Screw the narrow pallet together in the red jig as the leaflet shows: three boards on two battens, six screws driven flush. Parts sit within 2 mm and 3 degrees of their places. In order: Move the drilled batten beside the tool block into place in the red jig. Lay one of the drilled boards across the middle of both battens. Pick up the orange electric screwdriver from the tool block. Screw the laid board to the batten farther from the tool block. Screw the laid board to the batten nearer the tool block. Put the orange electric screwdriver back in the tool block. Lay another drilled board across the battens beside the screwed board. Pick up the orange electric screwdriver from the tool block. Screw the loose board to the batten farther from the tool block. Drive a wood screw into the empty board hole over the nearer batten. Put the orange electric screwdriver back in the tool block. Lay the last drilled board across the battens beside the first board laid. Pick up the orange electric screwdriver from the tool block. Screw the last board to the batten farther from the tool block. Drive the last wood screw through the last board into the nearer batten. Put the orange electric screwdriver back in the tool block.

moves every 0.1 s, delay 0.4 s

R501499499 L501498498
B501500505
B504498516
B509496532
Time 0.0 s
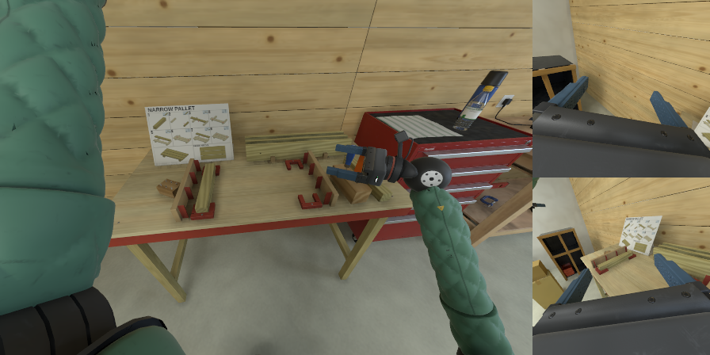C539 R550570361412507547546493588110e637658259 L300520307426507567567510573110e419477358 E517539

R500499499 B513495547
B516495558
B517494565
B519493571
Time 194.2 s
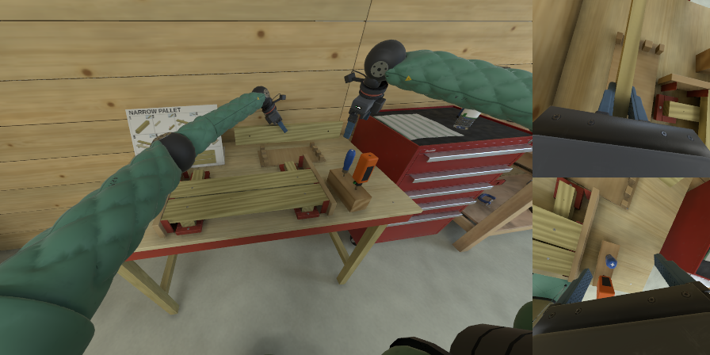C540 R579568401510594532569470566110e674538310 L527602474559580508515499401021e434565357 E491539

R448503491507486495500e472494532 L469491450485500497500
R450503491507486496500e473494529 L469491452485500496500
R448503492507486496500e469494531 L467490452485500496500
R448504492507486495500 L468490452485501497500
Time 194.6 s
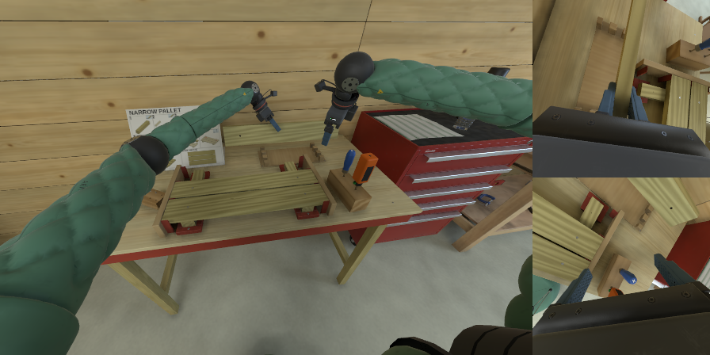C540 R558571399509589544551458575110e666536322 L516596457561579493515480403021e413568354 E491539

R448504492507486495500 L468490453485501497500
R447504491507486495500 L468491452484500496500
R447503492506487496500e461497530 L468491453484500496500e468514481
R448503492506486496500e460495527 L471491458486500497500
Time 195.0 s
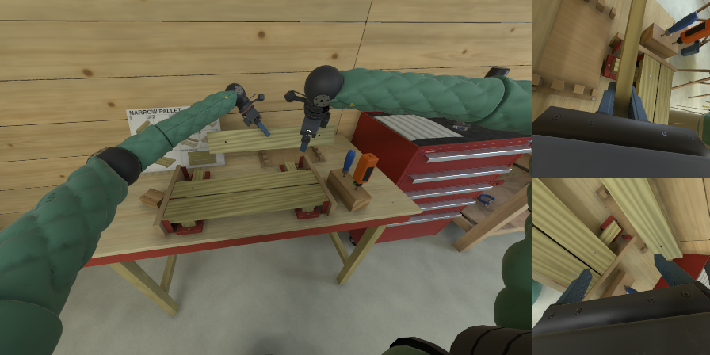C540 R536573396505584555531447579110e655532334 L503593436564573477514459410021e393574348 E491539

R451503493507487496500 L477492466489500498500
R458507497506489496500 L483494474492501498500
R464509501505490497500 L488494482494501498500
R472509503504492498500 L494496490
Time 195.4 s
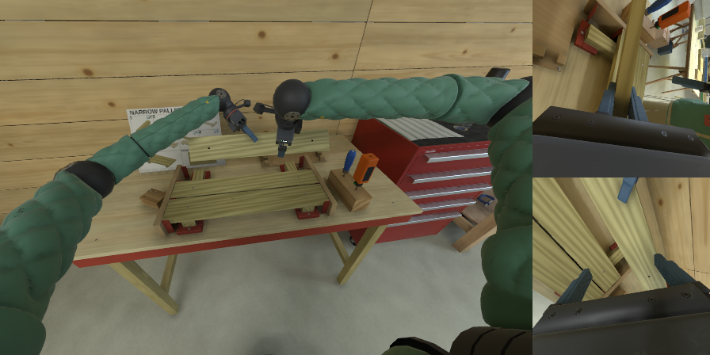C540 R514575393499578563511438577110e639530347 L490590417567564462512440421021e377579339 E491539

R479509504503495499500
R489507505501498499500
R496505504 L500498499499500498500
R499502502500499500500
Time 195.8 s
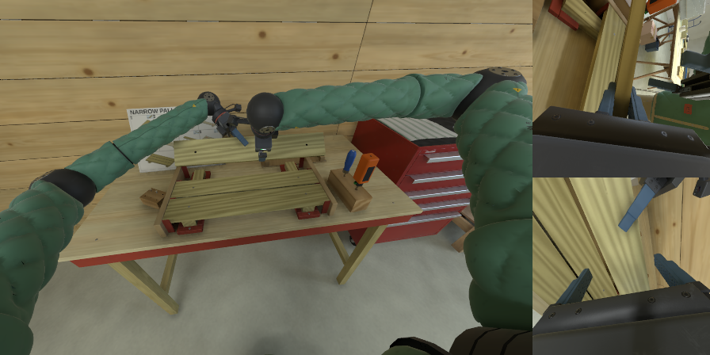C540 R496578393492572568494431572110e625529357 L482588406567558454511431429021e369581334 E491539

R499500500
hold
hold
hold
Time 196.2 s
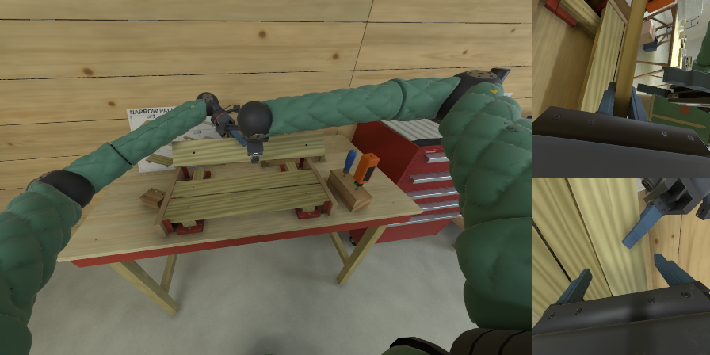C540 R490582395490571570490430570110e620530359 L482588405568557453511430430021e368581333 E491539

hold
L500496499
R501498498e498502501 L501496499
Re498502501
hold
R500499499
hold
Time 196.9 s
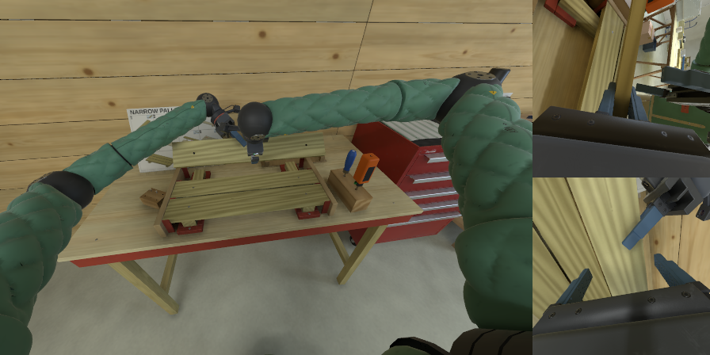C540 R490582395489571569489430570110e620531360 L482588405568557453510429430021e368582333 E491539

hold
hold
hold
hold
R498508508501501500500
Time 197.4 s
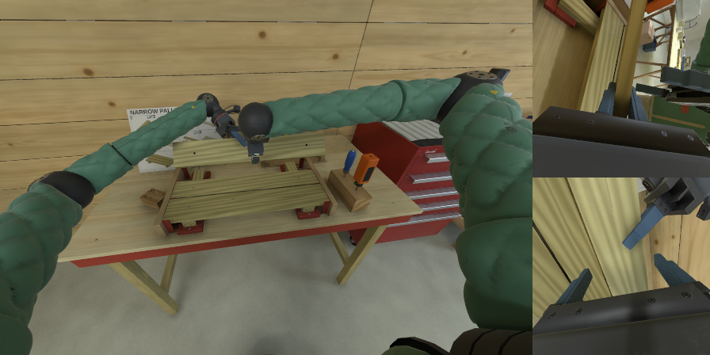C540 R490583395489571569489430570110e621531359 L482588405568557453510429430021e368582333 E491539

R496517517
R497517516
R498510510
R499503504
R499500500
hold
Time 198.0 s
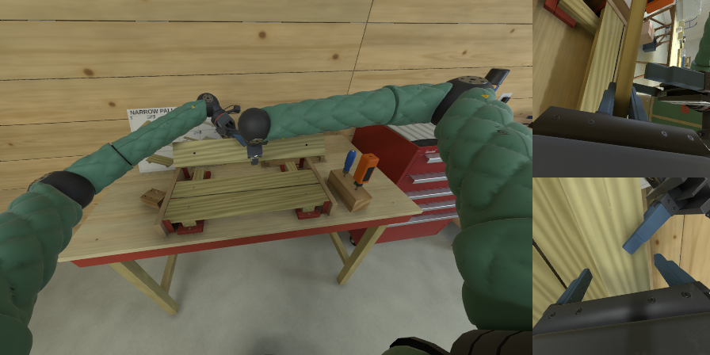C540 R489588400490571570490429570110e619533361 L482588405568557453510429430021e368582333 E491539

R500499498500500500470
hold
hold
R499498499
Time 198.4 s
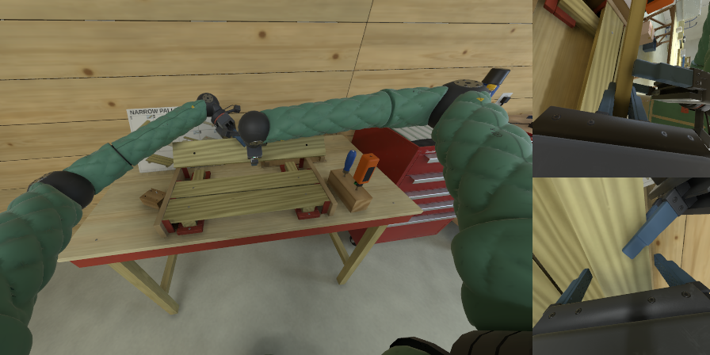C540 R489590402490571570490429570110e619535361 L482588405568557453510430430021e368582333 E491539

hold
hold
L500497499
hold
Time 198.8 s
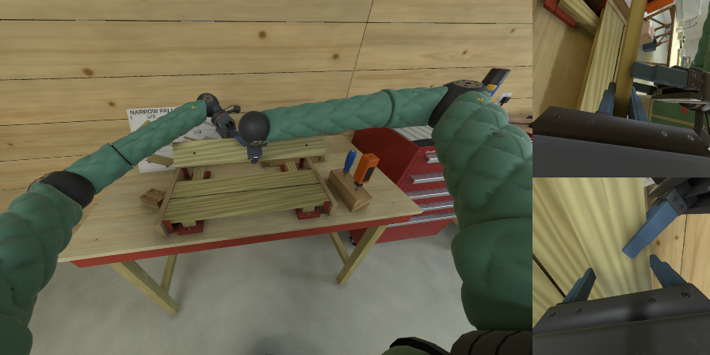C540 R489590402490571570490429570094e619535361 L482588405568557453510429430021e368582333 E491539

hold
L500498499500500500525
hold
hold
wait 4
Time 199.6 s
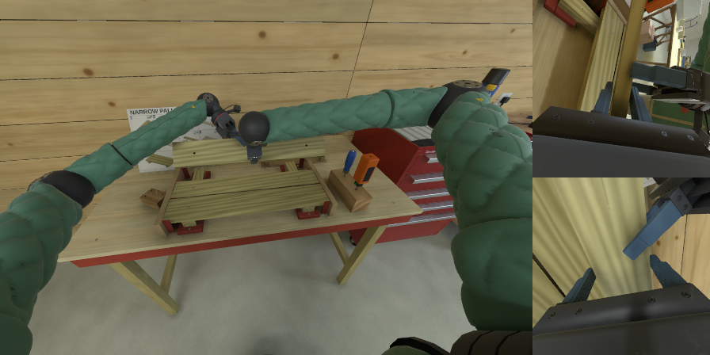C540 R489590402490571570490429570095e619535361 L482588405567557453510430430040e368582333 E491539

L485486509
L470475517500499500500
L461474511501496501500
R499498499500500500500e499499501 L460482497502493504500
R496501501493500499500 L458488484502489506500
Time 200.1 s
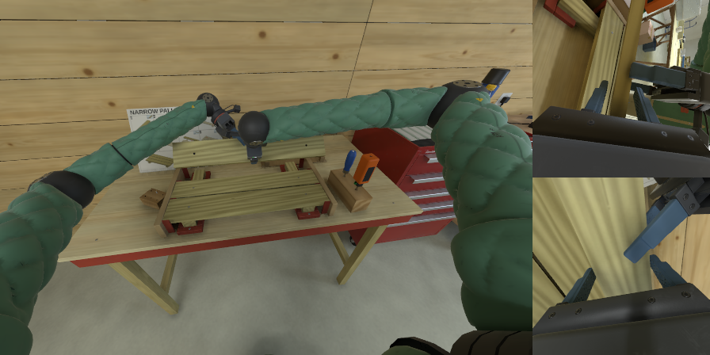C540 R489590402490571570490430570095e619535361 L482588405568557453510429430046e368582333 E491539

R494505505485500498500 L457492475503486507500
R492508508482500498500 L457495471503485507500
R493508509482500498500 L457495471503485507500
R493507508482500498500 L458495471503485507500e459490455
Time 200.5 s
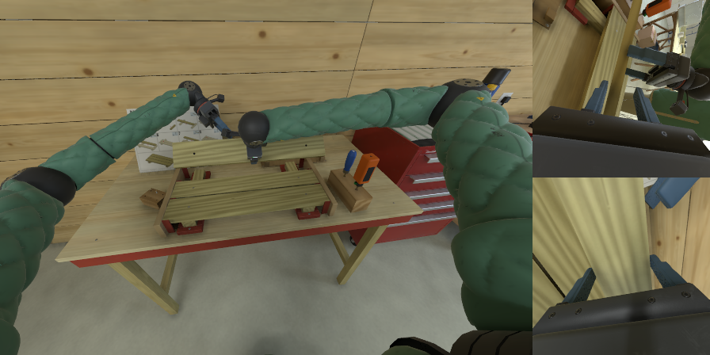C540 R489591402490572569490431571095e619535361 L466579408569560459518431430046e361576329 E491539

R494507507481500498500 L457494470503485507500e462489454
R494506507481500498500 L457494470503485507500e466489454
R494506507482500498500 L458495470502485507500e469489453
R494507507482500498500 L457495470502484508500
